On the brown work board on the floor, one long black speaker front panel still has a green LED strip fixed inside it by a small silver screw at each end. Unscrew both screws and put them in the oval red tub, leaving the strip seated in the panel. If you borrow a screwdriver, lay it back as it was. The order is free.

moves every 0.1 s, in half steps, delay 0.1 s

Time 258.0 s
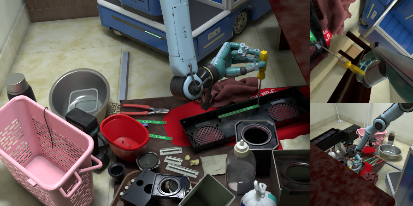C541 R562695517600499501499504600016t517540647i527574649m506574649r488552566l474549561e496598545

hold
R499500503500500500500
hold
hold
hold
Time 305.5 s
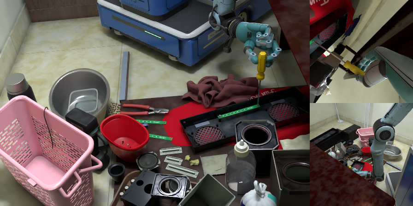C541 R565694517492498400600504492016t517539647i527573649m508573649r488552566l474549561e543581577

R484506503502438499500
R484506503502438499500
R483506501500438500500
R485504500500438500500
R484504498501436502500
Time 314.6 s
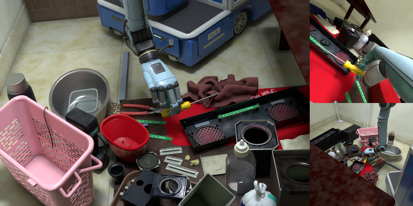C541 R491724503506597477542477412016t517539648i528573649m508573649r488552566l474549561e471567538

R490530522518518501500
hold
hold
hold
hold
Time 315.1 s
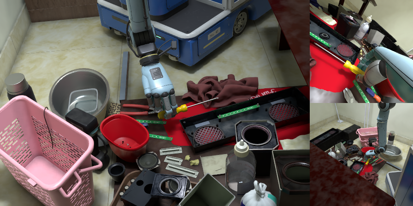C541 R488730508504599490530489405016t517539648i528573649m508573649r488552566l474549561e473568538

R500520500
R501538497t504531487
R500546500
R501538497500500500500
R500526500
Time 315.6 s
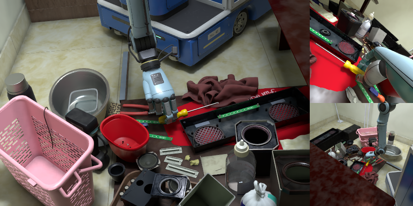C541 R488737508503599490530489405016t518539647i528573649m508573649r488552566l474549561e473573539

R499518498
R500512500
R500510500
hold
hold
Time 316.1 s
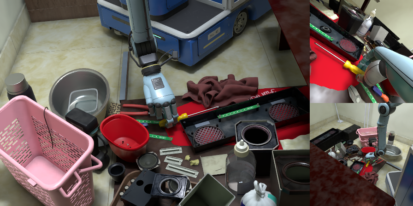C541 R489740507503599490530490405016t518539647i528573649m508573649r488552566l474549561e473578540

hold
R500502500t504526490i498487495m499488495
Rt501511497i499494498m499495498
Rt500499500i500501500m500500501
Rm500501500
hold
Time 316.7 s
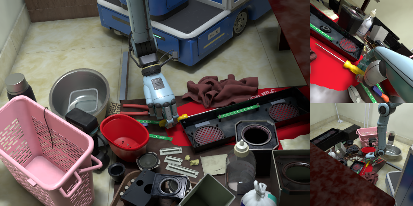C541 R489740507503599490530489405019t518537648i528575649m508574649r488552566l474549561e473578540

Rt500500499i500501500m500501499
Rt500499500i500502500m500502500
Rt500494500i500506500m500506500r500499502l500499502
Rt500492501i500506500m500507500r500498505
Rt500494500i500504500m500504500r500496506l501498506
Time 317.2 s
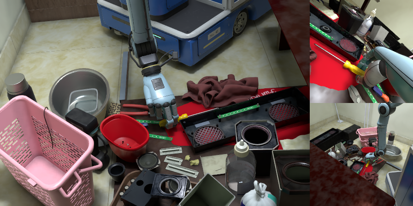C541 R489741507503599490530489405024t518535647i528577649m508577649r488551567l474549561e473578540

Rt500498500r500498507l501499504
Rr500500505
R500498500r500501504l500500502
R500490500r500500502l500500502
R500478500r500500502
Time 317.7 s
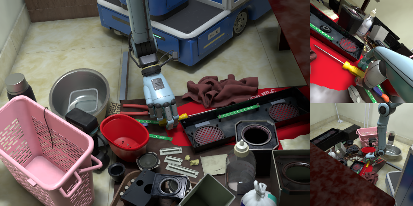C541 R488741507503599490530489405034t517530648i528581649m508581649r488549576l474547567e473578540

R500452500r500499502l501500502
R500428500
R506406500
R515398500l500499501
R515420500
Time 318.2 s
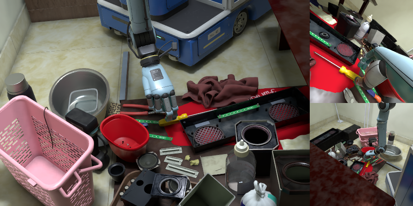C541 R489729507503599490530489405034t518530648i528581649m508581649r488548578l475547570e473567538

Rl500499501
hold
R501498502
hold
hold
hold
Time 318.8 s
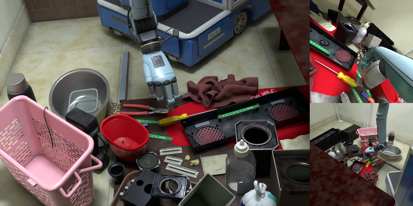C541 R491719508503599490530489405034t518530648i528581649m508581649r488548578l474546571e475557537

Ri500501500
Rt500493502i499510502m499493496
Rt500478503i496525503m498476477
Rt500465501i494531501m499471456
Rt501470498i492531496m500481453
Rt501477496i494519495m501495465
Rm501500483
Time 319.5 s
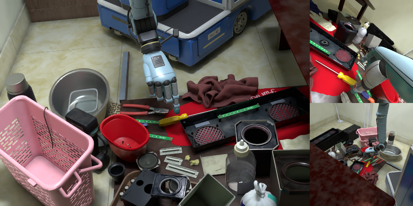C541 R491719508503599490530489405067t518498649i522615651m506552607r488548578l474546571e475557537

Rm501500492
Ri499503499
R502500499500498500500t499506501i499498500
R510500498501488502500t499510501i499494500
R519502499501478502500t500512501i500490501
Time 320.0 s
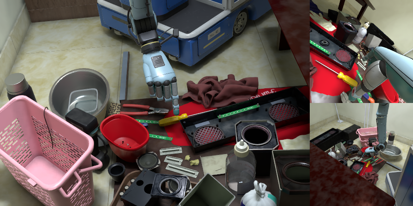C541 R491719508503599490530489405081t518488647i518622649m508552589r488548578l474546571e475557537

R525502498501470502500t500511500i500490500
R528504499501468502500t500511500i500490500
R528504499501468502500t500511500i500490500
R528504499503468501500t500510496i500490495
R527502497503468501500t500511490i500489490
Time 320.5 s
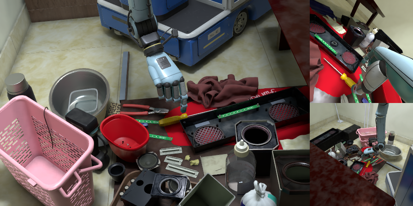C541 R496720507503600491549491413054t518507648i518605649m508552588r488548578l474546571e475557536

R527502497503466501500t501511484i501490485
R527502497500468500500i501491485
R525502498500470500500t501506489i502491490
R525504498502470499500t501507495i502490496
R528504499503470501500t501509497i501490499
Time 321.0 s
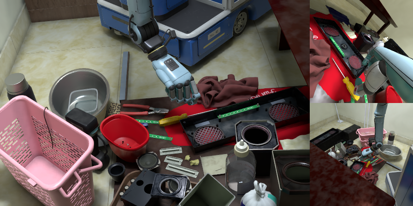C541 R502721507504600493569492428030t519522631i519587630m508552588r488548578l474546571e476557535

R529504497503468501500t501509499i501490500
R529502497501468502500i500495500
R528502499501468502500t501505500i501495500
R528502499501468502500t500506500i500496500
R528502499503468501500t499500499i500498499
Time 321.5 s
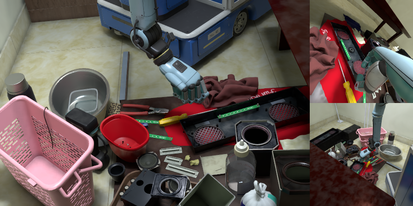C541 R508721507503600495584494446013t521533628i521576630m508552588r488548578l474546571e478558533

R529504497503466501500t500503498i501492497m500500498r500501498l501501498
R528504499503466501500t500499500i500499500m499500500r500500501l501500500
R530504498501468502500t501503501m500500501r500500501
R529502497501468502500t500503501
R528504499503468501500t501505498i501496498m500500499r500500498l500500499
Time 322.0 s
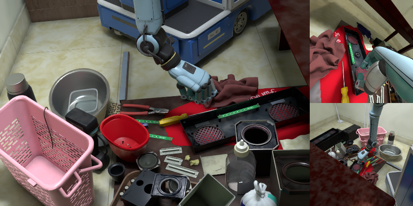C541 R514722506503600496595496469007t521536628i521571629m507552588r488548579l475546570e482559531

R527502497503468501500t500500499i500501500m499500500r499500500l500500501
R528504499503468501500t500501500i500501500
R530504500501468502500m500500501r500500501l500500501
R529504497501468502500
R528504499501468502500
